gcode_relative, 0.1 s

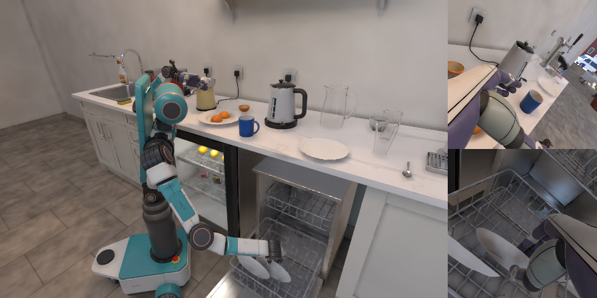R 561 -295 187, -13 -3 -99, 62 78 -10, 19, tips 15 31 122, 20 65 123, 4 65 123, -12 65 119, -27 70 108. L 281 251 953, 20 -92 -33, -98 -22 3, 93, tips 15 10 122, 21 -103 119, 4 -105 123, -13 -106 119, -28 -102 98. Camera 286 -1034 1232, 9 88 -47, 99 -12 -5

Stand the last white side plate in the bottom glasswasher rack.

T1 G91 G1 X-2.3 Y-2.7 Z15.4 A0.0 B0.0 C0.0 S19.2
T1 M100 (little) -0.1 -1.3 0.0
